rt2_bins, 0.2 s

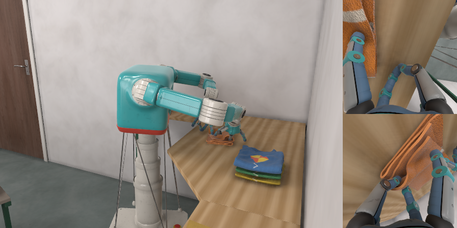R 448 -60 38, -2 57 -82, 18 81 55, 0, tips 0 -5 125, 76 0 122, 0 8 127, -75 0 122. L 305 99 22, -22 -12 -97, -71 -66 25, 0, tips 0 3 122, 83 0 118, 0 -4 122, -75 0 122. Base. Camera 240 -1456 564, -7 96 -28, 100 7 0

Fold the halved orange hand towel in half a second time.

0 128 127 128 128 128 128 255 128 122 135 132 128 126 128 136 138 124 128 126 128 128 128 128 128 128 255 128 128 128 128 128 128 128 128 128 128 128 128 128 128 128
